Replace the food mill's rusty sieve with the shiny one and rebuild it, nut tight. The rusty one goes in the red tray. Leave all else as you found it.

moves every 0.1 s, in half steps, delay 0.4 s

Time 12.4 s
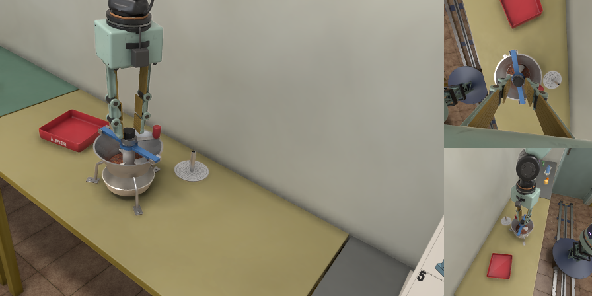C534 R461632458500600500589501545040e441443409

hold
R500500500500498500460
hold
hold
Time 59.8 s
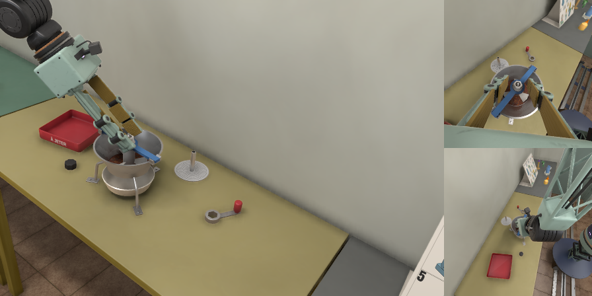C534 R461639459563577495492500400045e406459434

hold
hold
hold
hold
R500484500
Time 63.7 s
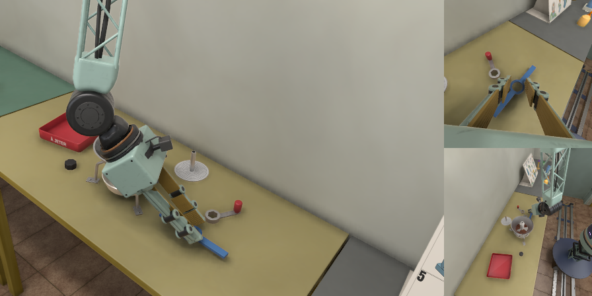C534 R504669416563577495492500400042e460488440

hold
R500504500500500500519
hold
hold
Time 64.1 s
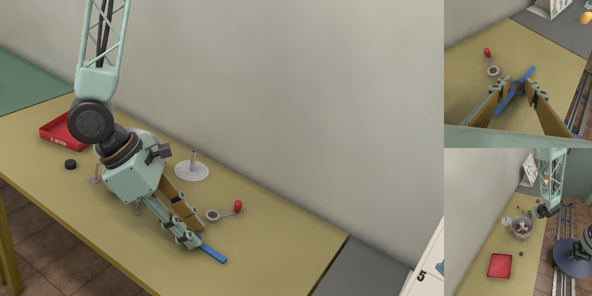C534 R504672416563577495492500400042e460491442

hold
R500496500
R500480500500498500500
R498460501
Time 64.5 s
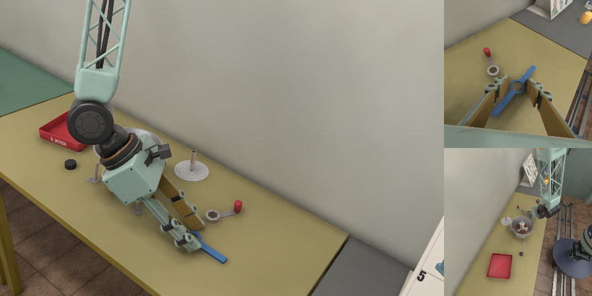C534 R504673416563577495492500400062e460492442

R497432502500494500500
R494412505500490500500
R488398511500486500500
R481396518500484500500
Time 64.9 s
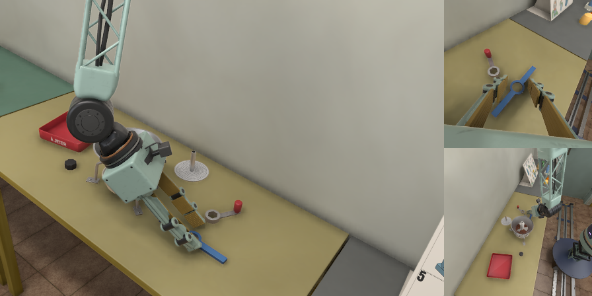C534 R504669417564577496493500400062e459487440

R472400530499482498500
R461404538499482498493
R452416550499482498500
R442428557500482500500
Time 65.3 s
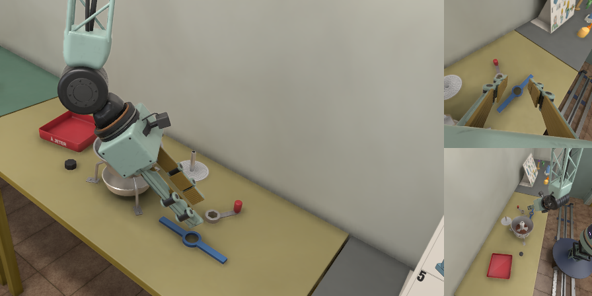C534 R502649419563577502503500400062e453466428

R435444564500482500500
R429456569502484499500
R425468574502484499500
R422480576500484500500
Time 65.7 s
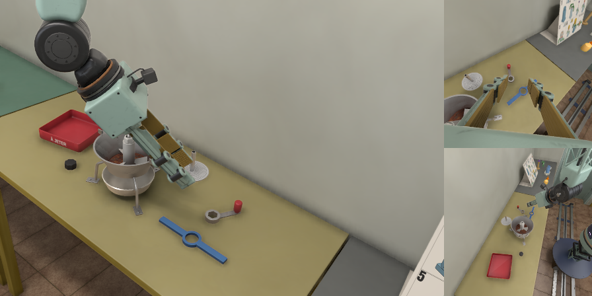C534 R492631428563577510516500401055e437448416

R422492576500484500500
R423500575501486502500
R435514564501486502500
R451530548501486502500
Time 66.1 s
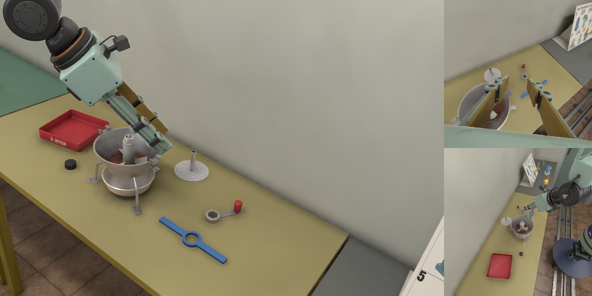C534 R477624443562577517527499404055e421442414

R469550532501486502500
R481560518503490500500
R493568507
R497566502502496503500
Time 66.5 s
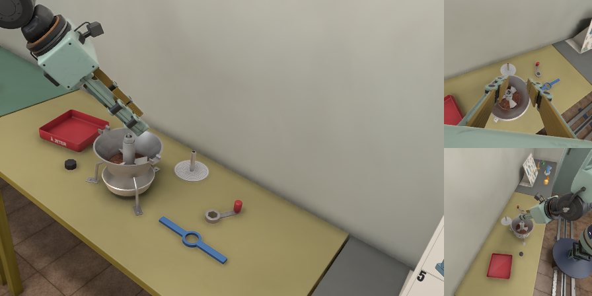C534 R463626456561576522535499407055e410445419

R500552500
R500534500
R500518500
hold
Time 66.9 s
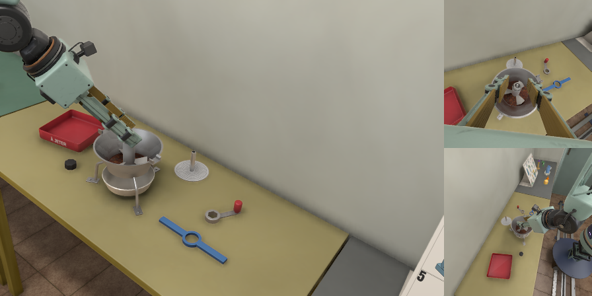C534 R460639458560576525539500408055e409457431

hold
R500498500500500500460
R500500500500500500460
R500500500500500500460
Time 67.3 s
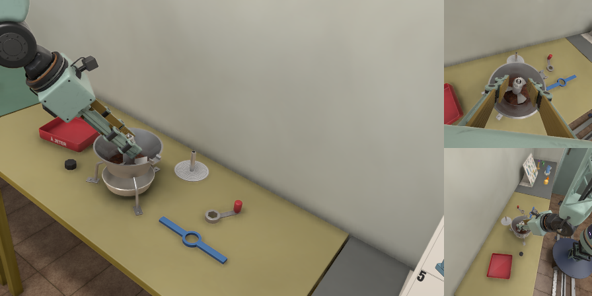C534 R460644458559576526540500408055e411461435

R500500500500500500460
R500500500500500500471
hold
hold
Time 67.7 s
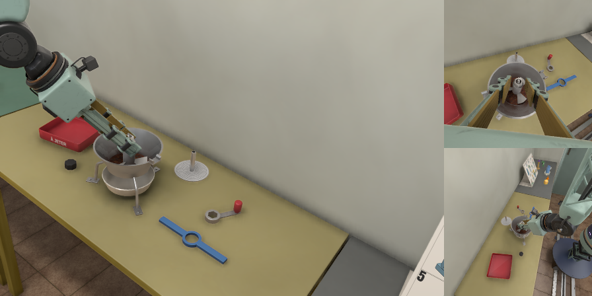C534 R460644458559577526540500408029e411461435

hold
R500478500
R500456500
R499436498
R500430500
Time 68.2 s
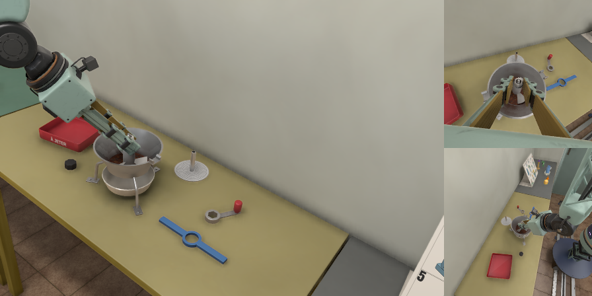C534 R460644458559577526540500408028e411461435

R500424500
R500424500
R503434500
R508446497
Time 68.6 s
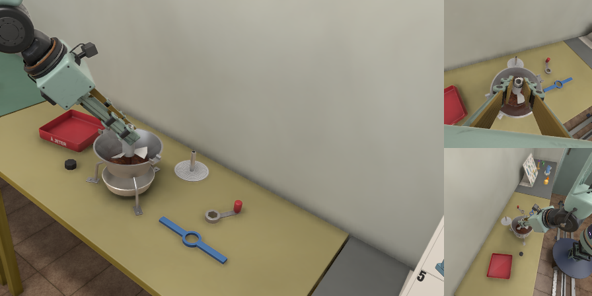C534 R460633458559577526540500409028e410450425

R526462488499502498500
R550476477
R575486463500502500500
R592492453502504499500
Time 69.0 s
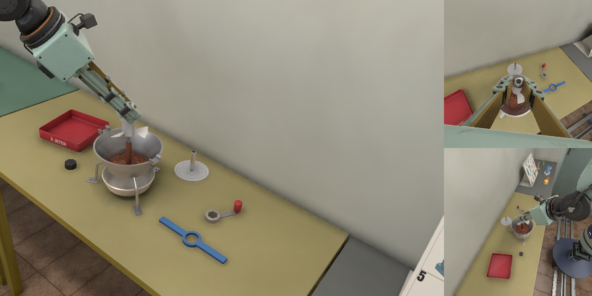C534 R461619458558577526540501408028e409438411

R603498448502504499500
R606502448500504497500
R605506447500504497500
R603510448500506497500
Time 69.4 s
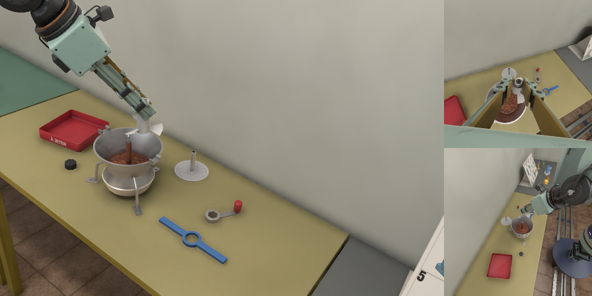C534 R475615451558577525539500408028e420435405

R603518448
R601524449499506498500
R600534450
R595544454499506498500
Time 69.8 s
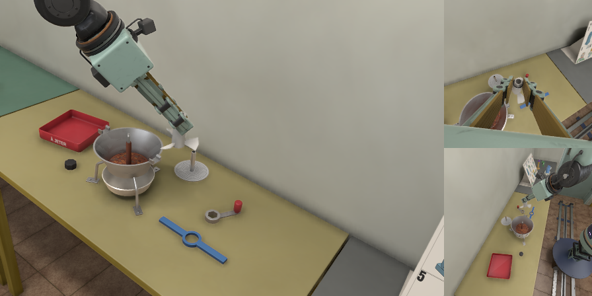C534 R496616440559577524537501407028e438435400

R589554456
R583566458500506497500
R570582464
R556596472499504498500
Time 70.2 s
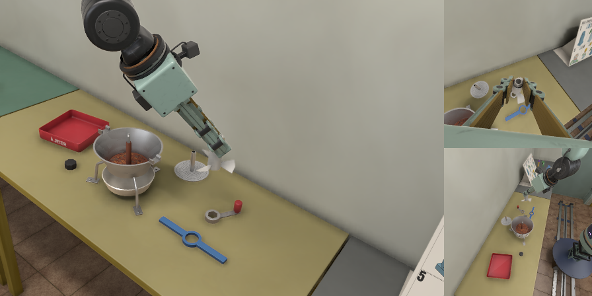C534 R517623430559577522534501406028e457441397

R539602482499504498500
R525598490499504498500
R511578495500504497500
R502554499
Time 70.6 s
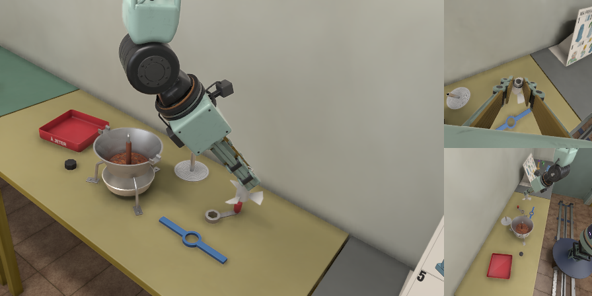C534 R532639422560577521532501405028e478456401

R498526501
R498510501
hold
hold
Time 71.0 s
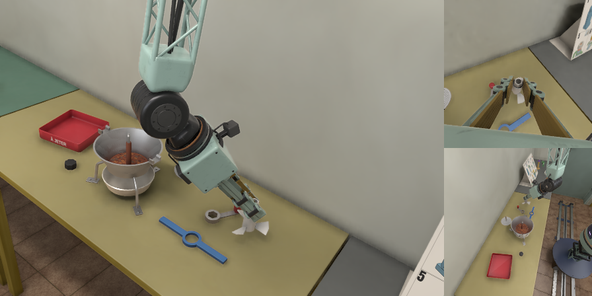C534 R536655420562576519529501404028e489473410

R500510500
R500522500
R501528502
R500526500
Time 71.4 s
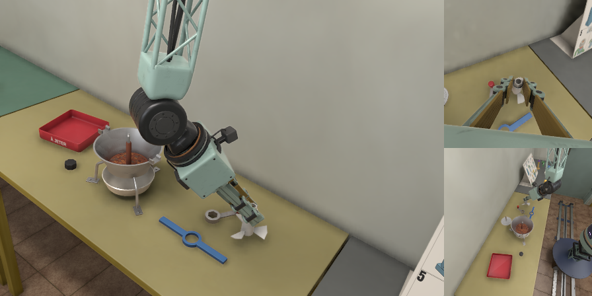C534 R535657421561577519529501404028e489474411

R499520498
R500516500
hold
hold
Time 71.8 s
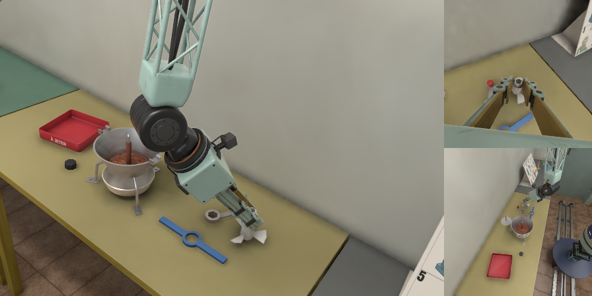C534 R535661421561577519529501404028e491479413

hold
R499504498498500501526
hold
hold
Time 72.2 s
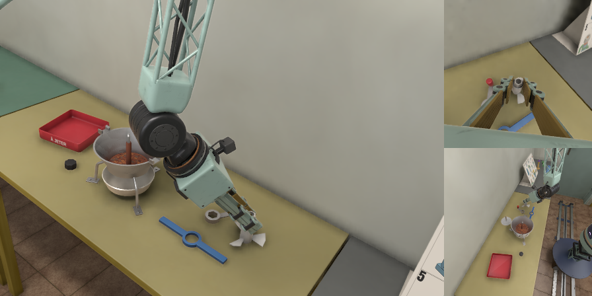C534 R536663421562576519529501404028e492481414

hold
hold
hold
R500490500
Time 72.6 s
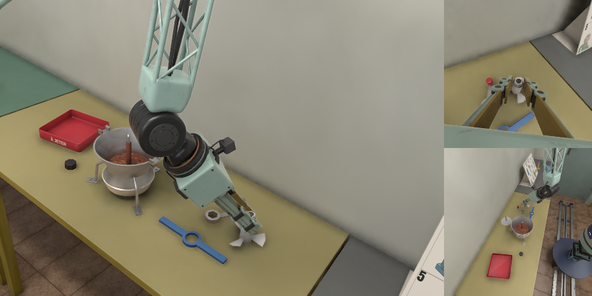C534 R535663421561577519529500404047e492481414

R500470500
R498444501
R492418503502498499500
R478404511
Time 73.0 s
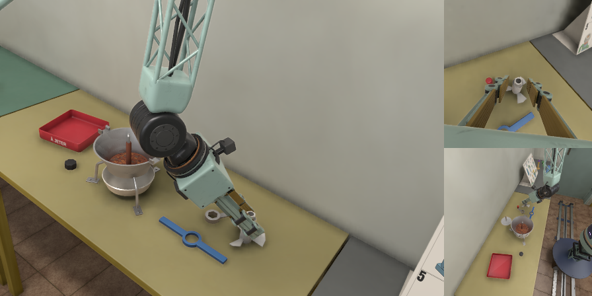C534 R535663421561577519529500404054e492480414

R462400520500496497500
R445410530500496497484
R430424536500496497500
R417440542500496497500
